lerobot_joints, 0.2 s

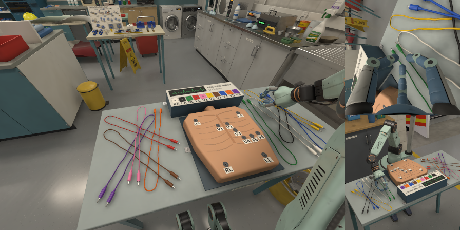R joints 53 18 96 66 49 85, 477 -379 63, 69 3 -72, -72 -3 -69, 20, tips 0 -18 147, 15 9 146, -15 9 146. Torso joints 87. Base. Head -13 46. Camera 80 192 484, 68 -16 -72, -22 -97 0
{"j1.pos": 53.4, "j2.pos": 18.0, "j3.pos": 96.4, "j4.pos": 65.9, "j5.pos": 49.1, "j6.pos": 84.8, "grip.pos": 14, "thumb_x.pos": 0.0, "thumb_y.pos": -18.1, "thumb_z.pos": 146.9, "index_x.pos": 15.4, "index_y.pos": 9.1, "index_z.pos": 146.3, "middle_x.pos": -15.5, "middle_y.pos": 9.0, "middle_z.pos": 146.3, "t1.pos": 86.5, "forward.pos": 0.0, "left.pos": 0.0, "turn_left.pos": 0.0, "pan.pos": -12.9, "tilt.pos": 45.8}

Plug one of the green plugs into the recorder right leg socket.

{"j1.pos": 52.5, "j2.pos": 17.3, "j3.pos": 98.7, "j4.pos": 69.5, "j5.pos": 46.7, "j6.pos": 82.9, "grip.pos": 14, "thumb_x.pos": 0.0, "thumb_y.pos": -18.3, "thumb_z.pos": 147.0, "index_x.pos": 15.7, "index_y.pos": 9.3, "index_z.pos": 146.4, "middle_x.pos": -15.7, "middle_y.pos": 9.3, "middle_z.pos": 146.4, "t1.pos": 86.5, "forward.pos": -0.1, "left.pos": -0.1, "turn_left.pos": 0.0, "pan.pos": -12.8, "tilt.pos": 45.8}
